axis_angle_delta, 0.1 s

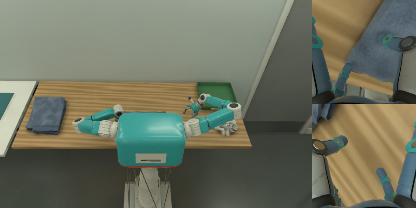R 396 -321 101, -1 49 -87, -1 -87 -49, 69, tips 0 -41 123, 92 0 112, 0 41 123, -91 0 113. L 294 228 42, 2 -2 -100, 95 -30 2, 63, tips 0 38 123, 91 0 113, 0 -38 123, -96 0 109. Base. Camera -1010 53 1643, 70 -5 -71, -3 -100 4

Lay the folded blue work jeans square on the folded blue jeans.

right position: 0.0 0.0 -0.1; gripper: 6.9; thumb: 0.0 0.0 0.0; index: 0.4 0.0 -0.4; middle: 0.0 0.0 0.0; ring: -0.4 0.0 -0.3
left position: -0.3 -0.1 -0.6; rotation: 0.01 0.08 1.00 7.0; gripper: 7.0; thumb: 0.0 0.3 0.0; index: 0.3 0.0 -0.3; middle: 0.0 -0.3 0.0; ring: 0.0 0.0 0.0
base: 0.0 0.0 0.0
